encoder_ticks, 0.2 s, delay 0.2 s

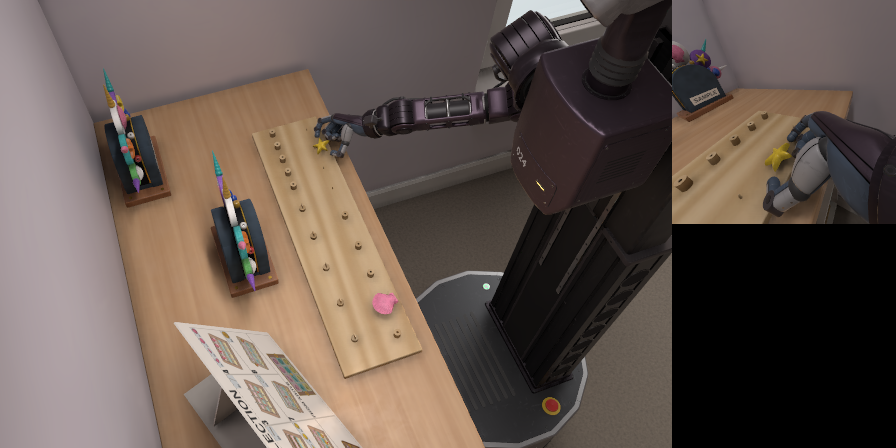R joints -32 16 26 101 6 -19 90, 331 -427 21, 77 19 -61, 24 -97 -1, 35, tips 13 7 93, 13 72 94, 5 36 62, -8 34 56, -18 33 49. Torso joints 711. Base. Camera 640 503 1215, -19 -51 -84, -94 34 0
1689,2235,2348,3196,2114,1828,3068,35,13,7,93,13,72,94,5,36,62,-8,34,56,-18,33,49,711,0,0,2048

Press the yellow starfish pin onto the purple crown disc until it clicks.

1639,2254,2364,3265,2122,1795,3099,34,13,7,93,13,72,94,5,36,62,-8,34,56,-18,33,50,711,0,0,2048
